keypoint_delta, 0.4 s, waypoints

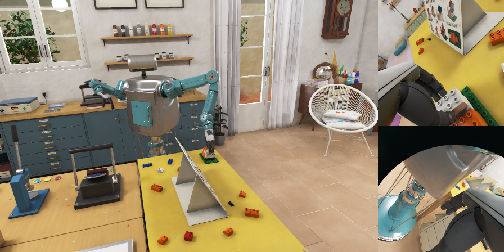R -712 465 1944, 0 100 -1, 86 0 -50, 96, tips 15 -12 123, 21 106 124, 4 106 125. L 106 678 1449, 0 100 0, -23 0 97, 27, tips 15 -25 124, 21 -66 125, 4 -68 125. Base. Camera 756, -2 33 95, 100 5 0

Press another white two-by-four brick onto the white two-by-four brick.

R500500500t500500500i500500500 L502501501503501487497501515t501487496i499509497m500503499 B500500500
